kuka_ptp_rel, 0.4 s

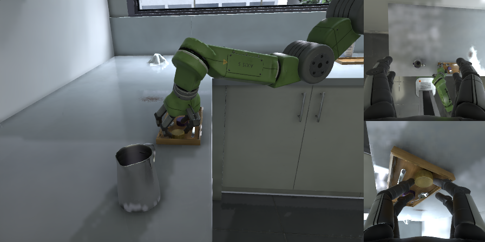R joints -24 5 33 65 108 122 126, 557 -120 886, 25 -43 -87, 87 50 0, 36, tips 18 -26 147, 18 25 147, -18 32 147, -18 -32 147. L joints -9 67 68 2 110 159 -151, 646 109 1385, 33 -5 -94, -1 -100 5, 126, tips 18 74 147, 18 -74 147, -18 -74 147, -18 74 147. Torso joints 763. Camera 457 552 1221, 11 -90 -42, -99 -10 -3

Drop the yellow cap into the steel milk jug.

R: PTP_REL {A1 -0.04, A2 -0.02, A3 -0.08, A4 0.01, A5 0.05, A6 -0.08, A7 0.12}
R: GRIP(18.5)
R: SET_thumb({thumb_x 0.0, thumb_y 7.0, thumb_z -2.1})
R: SET_index({index_x 0.0, index_y -6.3, index_z -0.3})
